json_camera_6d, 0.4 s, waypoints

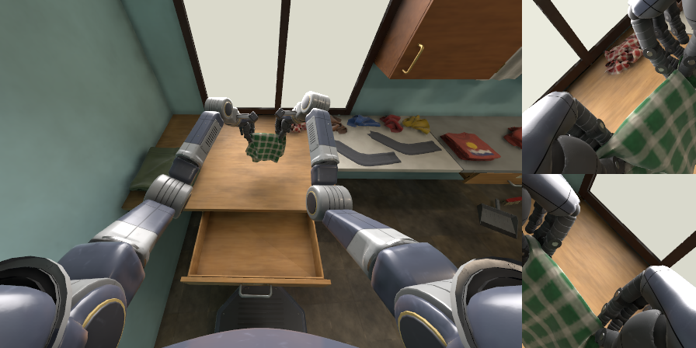R 81 -169 753, -14 61 78, -37 -76 53, 0, tips 15 40 124, 21 55 126, 4 54 125, -12 48 122, -28 49 110. L -45 -161 764, 14 62 77, -38 76 -53, 0, tips 15 -36 125, 22 -52 126, 2 -50 127, -12 -47 122, -27 -49 109. Base. Head 0 52. Camera 1486, 0 -61 -79
{"right": {"position": [0.081, -0.169, 0.753], "rotation": [-0.916, 0.214, -0.339, -0.374, -0.759, 0.532], "gripper": 0.000, "thumb": [0.015, 0.040, 0.124], "index": [0.021, 0.055, 0.126], "middle": [0.004, 0.054, 0.125], "ring": [-0.012, 0.048, 0.122], "little": [-0.028, 0.049, 0.110]}, "left": {"position": [-0.045, -0.161, 0.764], "rotation": [0.914, 0.215, -0.343, -0.378, 0.756, -0.535], "gripper": 0.000, "thumb": [0.015, -0.036, 0.125], "index": [0.022, -0.052, 0.126], "middle": [0.002, -0.050, 0.127], "ring": [-0.012, -0.047, 0.122], "little": [-0.027, -0.049, 0.109]}, "base": [0.000, 0.000, 0.000], "head": [0.001, 0.906]}

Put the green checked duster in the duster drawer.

{"right": {"position": [0.076, -0.168, 0.746], "rotation": [-0.917, 0.218, -0.334, -0.374, -0.761, 0.530], "gripper": 0.000, "thumb": [0.020, 0.074, 0.105], "index": [0.019, 0.034, 0.116], "middle": [0.005, 0.043, 0.120], "ring": [-0.012, 0.048, 0.122], "little": [-0.028, 0.049, 0.110]}, "left": {"position": [-0.051, -0.159, 0.758], "rotation": [0.914, 0.213, -0.345, -0.378, 0.759, -0.530], "gripper": 0.000, "thumb": [0.021, -0.078, 0.103], "index": [0.018, -0.027, 0.114], "middle": [0.005, -0.037, 0.119], "ring": [-0.012, -0.047, 0.122], "little": [-0.027, -0.049, 0.109]}, "base": [-0.059, 0.064, 0.002], "head": [0.002, 0.906]}
